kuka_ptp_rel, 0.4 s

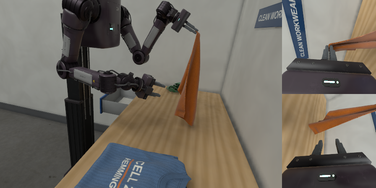R joints -22 -6 19 116 -66 -18 -77, 438 -102 1085, 67 67 -31, 34 9 94, 44. L joints 30 -4 -8 125 -62 -99 -23, 562 107 1377, 88 0 -47, -47 -1 -88, 3. Torso joints 941. Base. Camera 554 -921 1372, -24 90 -36, 96 28 7

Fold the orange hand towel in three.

L: GRIP(0.0)
